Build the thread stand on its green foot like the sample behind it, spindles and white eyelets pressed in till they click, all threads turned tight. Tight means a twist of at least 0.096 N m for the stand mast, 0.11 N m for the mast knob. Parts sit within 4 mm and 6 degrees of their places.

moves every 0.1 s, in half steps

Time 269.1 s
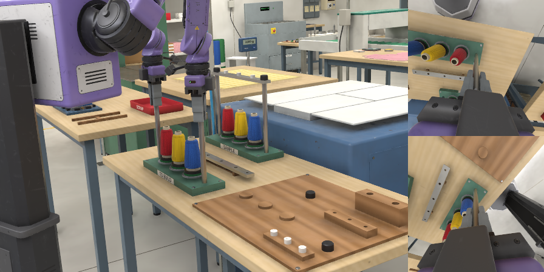C515 R491584619499600501461500408016e495459573 L453584687500600500463500593015e371516689

R503500500497658500500 L497500500500656500500
R502502499496652498500e418478554 L498500501500648500500
R502500499496614498500 L498500501500612500500
R502500499496570498500
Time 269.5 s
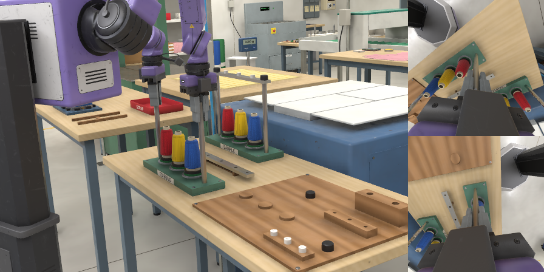C515 R491584620499600501410500456016e484456579 L453584687500600500532500595015e370521689

hold
hold
hold
hold
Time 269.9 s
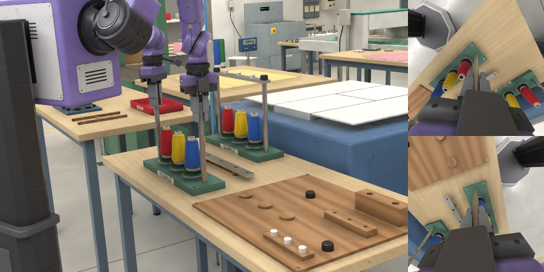C515 R491584620500600501407500464016e482455581 L453584687500600500540500592015e370522689

R500500497497500500512 L497500500500500500512
hold
hold
hold
hold
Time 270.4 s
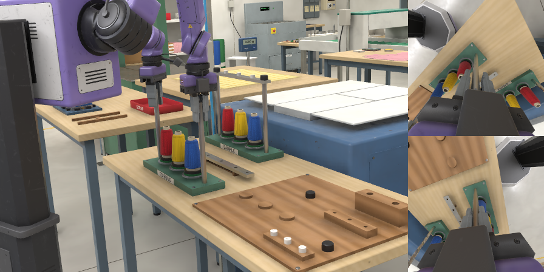C515 R491584620500600501407500464018e482455581 L453584687500600500540500592027e370521689

hold
L502500499
hold
R498500501500492500500 L502500499500492500500
